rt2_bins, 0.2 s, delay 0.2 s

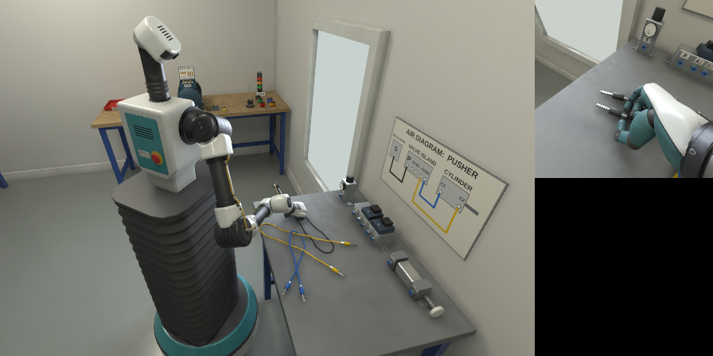R 324 -354 1, 26 31 -91, 76 -65 0, 11, tips 18 29 107, 18 65 108, 6 43 74, -10 40 66, -21 39 60. Base. Camera -636 -725 892, 74 39 -55, 46 -89 -1

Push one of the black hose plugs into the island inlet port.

0 127 127 128 128 128 128 237 128 132 128 128 125 128 128 128 128 128 128 128 128 128 128 128 128 128
